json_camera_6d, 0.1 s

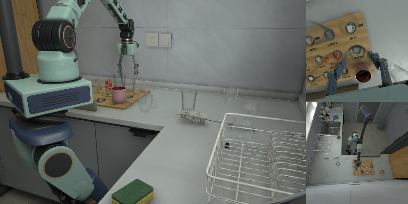R -145 -155 1449, 0 95 32, 93 12 -34, 85. Base. Camera 447, -1 -95 -31
{"arm": {"position": [-0.145, -0.155, 1.449], "rotation": [0.364, -0.296, 0.883, 0.931, 0.116, -0.345], "gripper": 0.085}, "base": [0.000, 0.000, 0.000]}

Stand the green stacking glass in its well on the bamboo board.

{"arm": {"position": [-0.146, -0.135, 1.456], "rotation": [0.365, -0.297, 0.882, 0.931, 0.118, -0.345], "gripper": 0.067}, "base": [0.000, 0.000, 0.000]}
